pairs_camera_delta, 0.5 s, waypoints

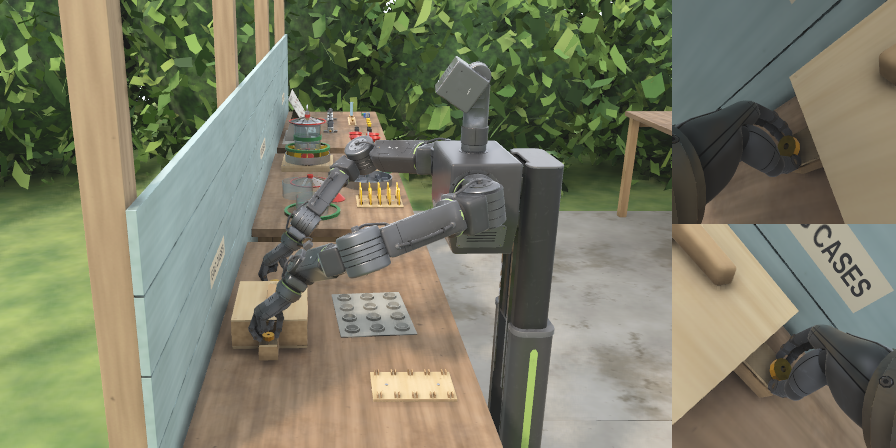R -177 170 2076, 2 94 33, -98 8 -19, 28, tips 12 20 104, 21 60 105, 5 60 105, -8 33 54, -18 33 49. L -168 275 1758, 1 95 32, 97 -9 23, 27, tips 14 -19 104, 20 -58 105, 5 -60 105, -8 -33 54, -18 -33 49. Base. Camera 882, 0 -95 -32

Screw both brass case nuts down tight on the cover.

R: position x=-2 y=-2 z=+1 rotation rx=-0.2 ry=+14.5 rz=+6.1 grip=-21 thumb thumb_x=+6 thumb_y=+39 thumb_z=-19 index index_x=-3 index_y=-21 index_z=-7 middle middle_x=+0 middle_y=-19 middle_z=-8 ring ring_x=+0 ring_y=+0 ring_z=+0 little little_x=+1 little_y=-1 little_z=-1 | L: position x=+0 y=-1 z=+1 rotation rx=+0.0 ry=+14.4 rz=+5.4 grip=-20 thumb thumb_x=+2 thumb_y=-32 thumb_z=-13 index index_x=-3 index_y=+15 index_z=-5 middle middle_x=-1 middle_y=+15 middle_z=-5 ring ring_x=+0 ring_y=+0 ring_z=-2 little little_x=+1 little_y=+0 little_z=-1 | base forward=+0 left=+0 turn_left=+0.0
